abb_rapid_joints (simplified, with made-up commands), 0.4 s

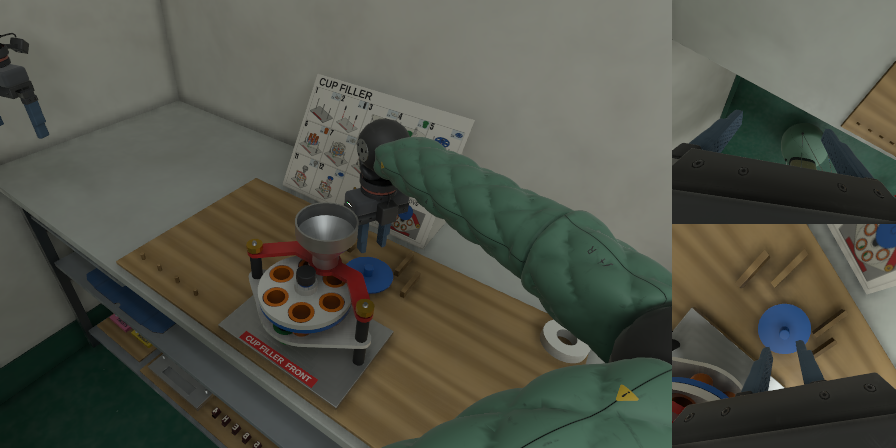R joints 109 53 -111 101 -80 82 -1, 790 -328 105, -1 0 -100, 72 -70 -1, 34. L joints 114 64 -101 107 103 -97 43, 714 404 237, 0 0 -100, 0 -100 0, 110. Torso joints 526. Base. Camera 167 -450 647, 75 24 -62, 33 -94 4
T_ROB_R: MoveAbsJ [109.4,53.2,-111.2,101.3,-79.8,82.4,-0.6], v10, fine, tool0;
T_ROB_R: g_MoveTo 33.6;
T_ROB_L: MoveAbsJ [114.1,64.3,-100.7,107.4,102.9,-97.3,42.9], v10, fine, tool0;
T_ROB_L: g_MoveTo 110.0;
Set_torso [525.8];
Set_base [0.0,0.0,0.0];

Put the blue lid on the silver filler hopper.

T_ROB_R: MoveAbsJ [106.4,53.2,-111.7,101.5,-82.5,79.6,-0.5], v150, fine, tool0;
